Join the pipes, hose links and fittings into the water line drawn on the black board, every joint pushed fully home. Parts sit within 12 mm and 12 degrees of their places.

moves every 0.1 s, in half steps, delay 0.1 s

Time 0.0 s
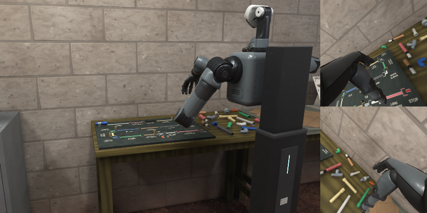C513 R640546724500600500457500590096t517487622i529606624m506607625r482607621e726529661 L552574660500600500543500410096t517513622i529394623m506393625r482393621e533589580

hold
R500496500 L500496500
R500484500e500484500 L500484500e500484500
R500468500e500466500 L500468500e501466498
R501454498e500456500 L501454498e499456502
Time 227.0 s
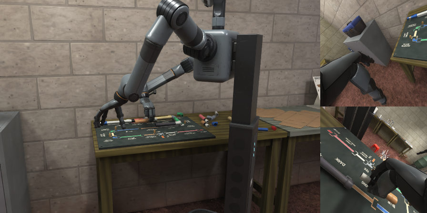C513 R483614661501600500535500406018t517527623i525562624m506562624r487542557e547534704 L447589542500600500595500467096t517513622i529394623m506393625r482393621e513472498

R492522499499506502500
R496512501
hold
R501502498
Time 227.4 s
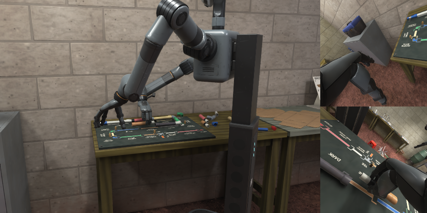C513 R480619660500600500529500404018t517527623i525562624m506562624r487542557e545536700 L447589542500600500595500467096t517513622i529394623m506393625r482393621e513472498

hold
R500500500
hold
hold
R503512520499496502500
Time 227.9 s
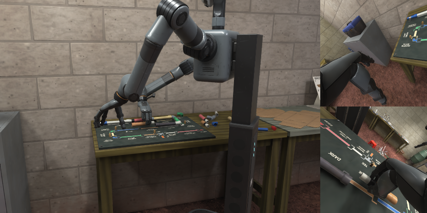C513 R480619660500600500529500404018t517527623i525562624m506562624r487542557e545536700 L447589542500600500595500467096t517513622i529394623m506393625r482393621e513472498

R504524537499494502500
R504526531499496502500
R503520516
R502512507
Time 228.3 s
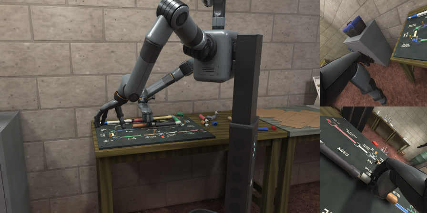C513 R481624666499600499532500405018t517527623i525562624m506562624r487542557e545538699 L447589542500600500595500467096t517513622i529394623m506393625r482393621e513472498

R499508502
hold
hold
hold
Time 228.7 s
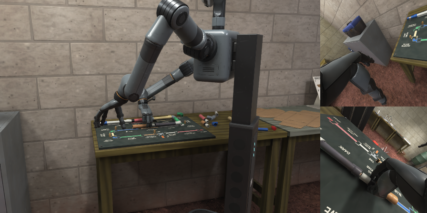C513 R480625667499600499532500405018t517527623i525562624m506561624r487542557e545539698 L447588542500600500595500467096t517513622i529394623m506393625r482393621e513472498

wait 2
R503500499501500498500
R505500498t505532487i499486495m500483492r500501499
R509500499
R512500502
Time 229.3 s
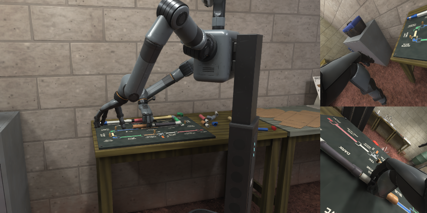C513 R481625666499600500532500405018t517527623i525562624m506561624r486542557e545539698 L447589542500600500595500467096t517513622i529394623m506393625r482393621e513472498

R515500505
R517500506
R517500506501498498500 L501500503
hold
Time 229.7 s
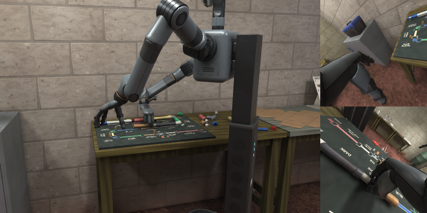C513 R483625666499600500532500405018t518527623i525563624m506560624r486543556e547538700 L447589542500600500595500468096t517513622i529394623m506393625r482393621e513472498

hold
hold
R504500501 L498500499
R508500501 L497500497
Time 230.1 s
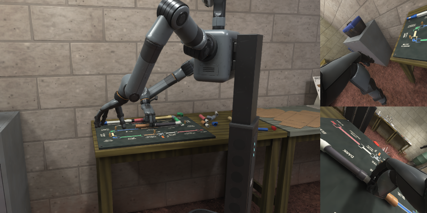C513 R485625668500600500533500405018t518527623i525563624m506560624r486543556e548538701 L447588542500600500595500467096t517513622i529394623m506393625r482393621e513472498

R512500502
R513500505
hold
hold
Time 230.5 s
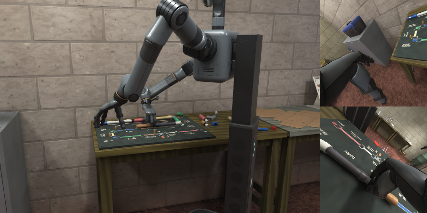C513 R486625668499600500533500405018t518527623i525562624m506561624r486543556e550538703 L447589542500600500595500467096t517513622i529394623m506393625r482393621e513472498

hold
Rt501517495i499493498m500492496
R502500501t499500500i500499500m500499500
Rt500499500i500501500m500501500 L503500503
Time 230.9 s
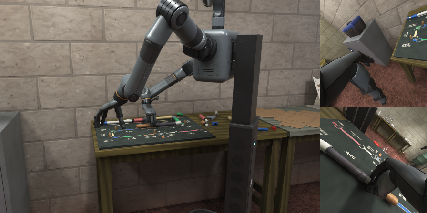C513 R486625668500600500533500405019t517526624i525563624m506561624r486543556e550538703 L447589542500600500595500468096t517513622i529394623m506393625r482393621e513472498

Rt501499500i500502500m500501500 L501500503
Rt501499500i500502500m500502500
R502496501t501499500i500503500m500503500
R508474503500498500500t500494500i501508500m500511500r500498504 L501500498
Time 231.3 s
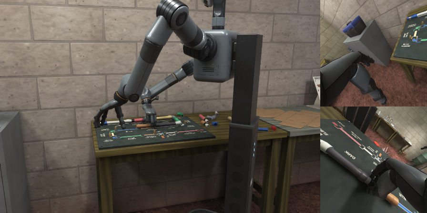C513 R487625668500600500533500405024t517524624i525565624m506563625r486543556e550538703 L447589542500600500595500467096t517513622i529394623m506393625r482393621e513472498

R519452507500494500500t500490500i501514500m500515500r500497506
R547448517500484500500t499490500m500513500r500498507
R575458527500474500500t499494500r500499506 L502498501
R592476533498470499500r500500504
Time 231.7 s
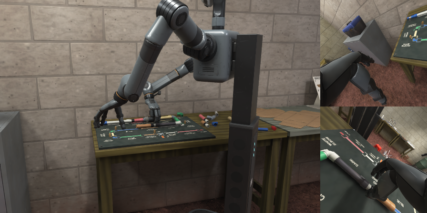C513 R494616671499600500541501409048t517514624i526578624m506579625r487540563e554533710 L447589542500600500595500467096t517513622i529394623m506393625r482393621e513472498

R601490533498468499500i500501500
R602498534499466497500r500500501
R602502534499466497500t500501500r500500501
R602500534499466497500
